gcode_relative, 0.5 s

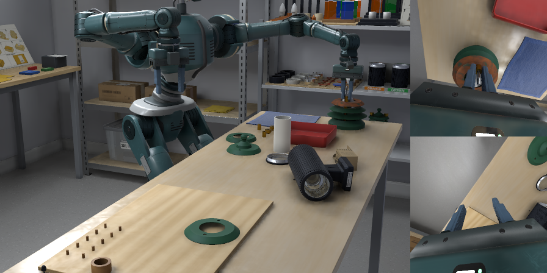R 443 -418 1005, 0 0 -100, 32 95 0, 60. L 546 391 881, 1 0 -100, -92 -39 -1, 14. Base. Camera 1707 -1483 1311, -70 67 -27, 69 72 -1

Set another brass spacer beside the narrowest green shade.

T2 G91 G1 X-1.2 Y-1.2 Z71.1 A0.0 B-0.1 C-0.5 S0.4
